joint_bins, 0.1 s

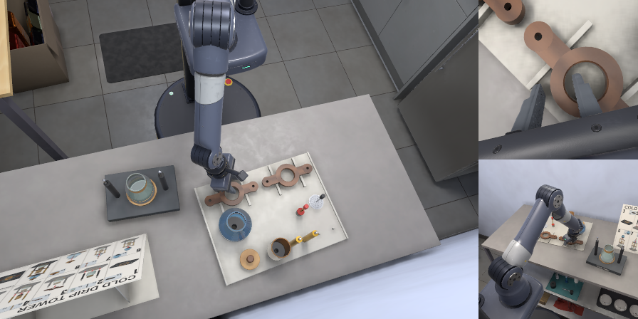R joints 18 60 81 37 42 70, 569 -69 27, 18 36 -92, 90 -44 1, 37. Torso joints 545. Base. Camera 878 -243 1103, -33 19 -92, 28 95 9

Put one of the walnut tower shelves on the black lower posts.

128 128 128 128 128 128 0 128 128 128 128
